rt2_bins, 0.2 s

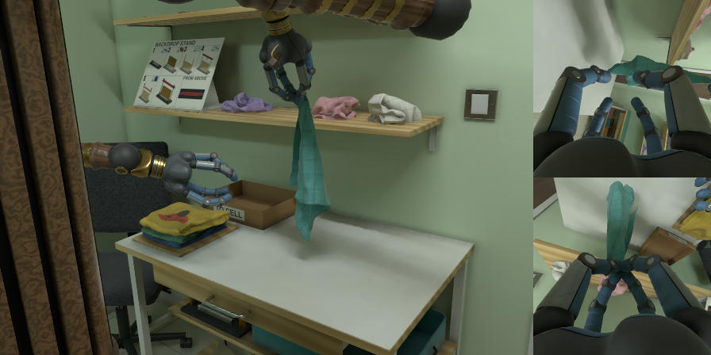R 653 -43 488, 40 3 -92, 37 91 20, 4, tips 0 -13 174, 10 -2 172, -2 11 172, -11 0 173. L 533 115 250, 72 -61 -34, 64 38 66, 60, tips 0 39 179, 40 0 179, 0 -40 179, -40 0 179. Base. Camera -357 -725 617, 76 59 -28, 61 -79 -4

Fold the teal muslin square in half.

0 128 128 128 128 128 128 255 128 128 128 128 128 128 128 128 128 128 128 128 133 120 129 126 127 135 181 128 126 128 126 128 128 128 130 128 130 128 128 128 128 128
